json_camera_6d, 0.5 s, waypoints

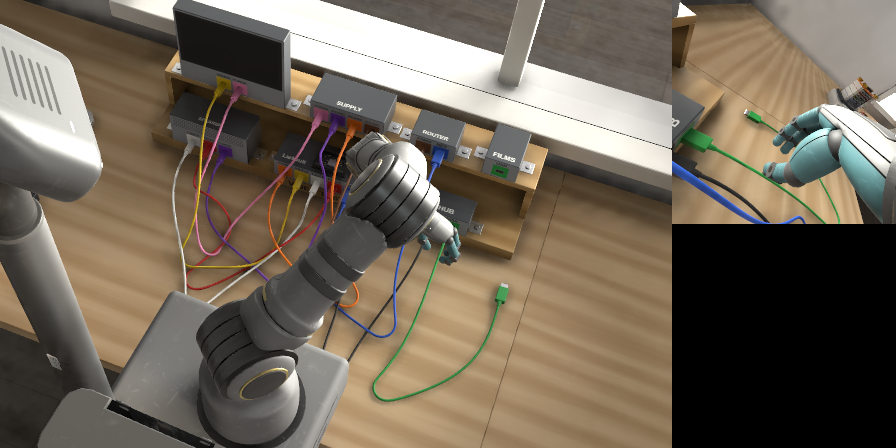R 162 42 1524, 7 53 84, 82 45 -35, 21, tips 13 23 105, 20 56 105, 5 57 105. Base. Camera 2160, 4 -56 -83
{"arm": {"position": [0.162, 0.042, 1.524], "rotation": [0.567, -0.719, 0.402, 0.820, 0.448, -0.355], "gripper": 0.021, "thumb": [0.013, 0.023, 0.105], "index": [0.020, 0.056, 0.105], "middle": [0.005, 0.057, 0.105]}, "base": [0.000, 0.000, 0.000]}

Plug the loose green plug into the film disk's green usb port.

{"arm": {"position": [0.257, 0.083, 1.514], "rotation": [0.379, -0.815, 0.438, 0.925, 0.323, -0.199], "gripper": 0.025, "thumb": [0.013, 0.020, 0.105], "index": [0.020, 0.058, 0.105], "middle": [0.005, 0.059, 0.105]}, "base": [0.000, 0.000, 0.000]}
